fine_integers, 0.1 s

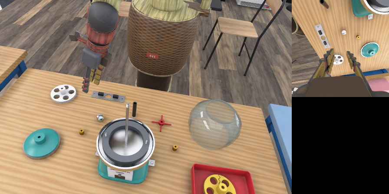R 556 -158 888, -2 -25 -97, 100 -9 1, 45. Base. Camera 1051 134 1422, -68 -11 -73, -26 96 9
55619,-15832,88821,21831,19906,-2701,4481,0,0,0

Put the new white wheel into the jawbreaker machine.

54113,-21990,86185,23635,17875,-3036,4483,1,-20,-2
